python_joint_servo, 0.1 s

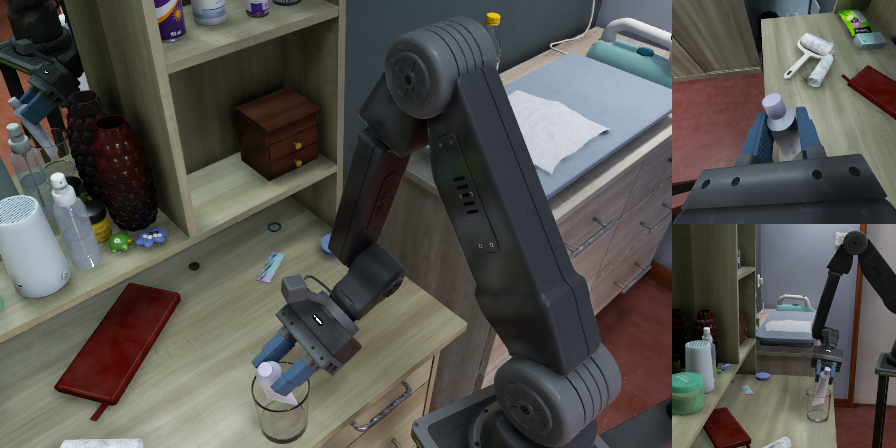R joints -12 33 132 85 62 8, 232 208 151, -14 87 -47, 96 23 14, 31. Camera -213 347 802, 68 -34 -66, -44 -90 1
arm.servo_j([-0.204, 0.581, 2.302, 1.478, 1.087, 0.140])
arm.gripper.move(0.031)

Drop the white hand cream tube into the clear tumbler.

arm.servo_j([-0.192, 0.662, 2.280, 1.502, 1.079, 0.065])
arm.gripper.move(0.028)
